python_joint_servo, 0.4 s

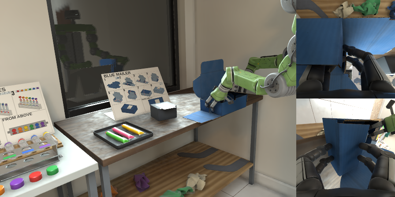R joints 23 8 51 25 85 -118 -74, 558 -207 82, 12 72 -69, -5 69 72, 63, tips 19 -39 141, 18 39 140, -18 39 141, -18 -40 141. L joints -23 -11 35 74 10 -78 -47, 566 38 36, 55 -4 -83, 8 100 1, 0, tips 18 -2 141, 18 -16 147, -18 -6 143, -18 8 144. Torso joints 721. Base. Camera -193 1085 426, 77 -59 -24, -62 -78 -7
right.servo_j([0.399, 0.141, 0.884, 0.441, 1.480, -2.053, -1.287])
right.gripper.move(0.063)
right.move_thumb(0.019, -0.039, 0.141)
right.move_index(0.018, 0.039, 0.140)
right.move_middle(-0.018, 0.039, 0.141)
right.move_ring(-0.018, -0.040, 0.141)
left.servo_j([-0.407, -0.191, 0.607, 1.285, 0.178, -1.353, -0.827])
left.gripper.move(0.000)
left.move_thumb(0.018, -0.002, 0.141)
left.move_index(0.018, -0.016, 0.147)
left.move_middle(-0.018, -0.006, 0.143)
left.move_ring(-0.018, 0.008, 0.144)
torso.move(0.721)
base.move(0.000, 0.000, 0.000)

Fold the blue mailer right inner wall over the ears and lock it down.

right.servo_j([0.328, 0.083, 0.950, 0.498, 1.352, -2.025, -1.201])
right.move_thumb(0.019, -0.038, 0.140)
right.move_index(0.018, 0.039, 0.141)
right.move_middle(-0.018, 0.039, 0.140)
left.servo_j([-0.409, -0.189, 0.605, 1.283, 0.173, -1.349, -0.825])
left.move_thumb(0.018, -0.013, 0.134)
left.move_index(0.018, -0.001, 0.142)
left.move_middle(-0.018, 0.010, 0.135)
left.move_ring(-0.018, -0.008, 0.136)
